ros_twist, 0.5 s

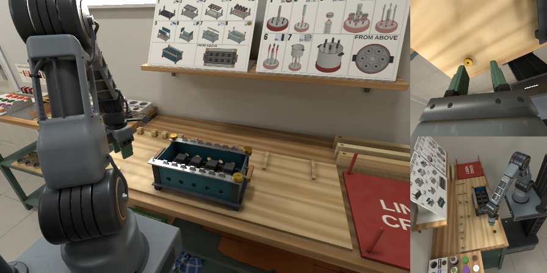R 380 221 111, 0 0 -100, -35 -94 0, 44. Base. Camera -120 -298 560, 79 32 -52, 36 -93 -3

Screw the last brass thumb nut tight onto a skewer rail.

twist: {linear: {x: -0.022, y: 0.082, z: -0.079}, angular: {x: 0.00, y: 0.00, z: 0.21}}
gripper: {position: 0.044}
cmd_vel: {linear: {x: 0.000, y: 0.000}, angular: {z: 0.000}}
